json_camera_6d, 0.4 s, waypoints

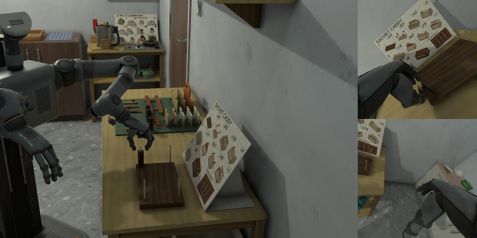R -399 145 1152, -2 91 40, 87 22 -44, 96, tips 17 -13 122, 29 106 123, 6 107 125, -18 107 121. L -158 114 1628, 2 92 40, -99 7 -10, 35, tips 17 -21 124, 26 -72 124, 6 -72 124, -13 -40 66. Base. Camera 879, 2 -91 -40
{"right": {"position": [-0.399, 0.145, 1.152], "rotation": [0.495, -0.341, 0.800, 0.869, 0.218, -0.445], "gripper": 0.096, "thumb": [0.017, -0.013, 0.122], "index": [0.029, 0.106, 0.123], "middle": [0.006, 0.107, 0.125], "ring": [-0.018, 0.107, 0.121]}, "left": {"position": [-0.158, 0.114, 1.628], "rotation": [0.119, 0.396, -0.910, -0.993, 0.068, -0.100], "gripper": 0.035, "thumb": [0.017, -0.021, 0.124], "index": [0.026, -0.072, 0.124], "middle": [0.006, -0.072, 0.124], "ring": [-0.013, -0.040, 0.066]}, "base": [0.000, 0.000, 0.000]}

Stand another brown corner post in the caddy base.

{"right": {"position": [-0.399, 0.145, 1.153], "rotation": [0.494, -0.341, 0.800, 0.869, 0.218, -0.445], "gripper": 0.096, "thumb": [0.017, -0.013, 0.122], "index": [0.029, 0.106, 0.124], "middle": [0.006, 0.107, 0.125], "ring": [-0.018, 0.107, 0.121]}, "left": {"position": [-0.158, 0.061, 1.675], "rotation": [0.119, 0.397, -0.910, -0.993, 0.068, -0.100], "gripper": 0.035, "thumb": [0.017, -0.021, 0.124], "index": [0.025, -0.072, 0.124], "middle": [0.006, -0.072, 0.124], "ring": [-0.013, -0.040, 0.066]}, "base": [0.000, 0.000, 0.000]}
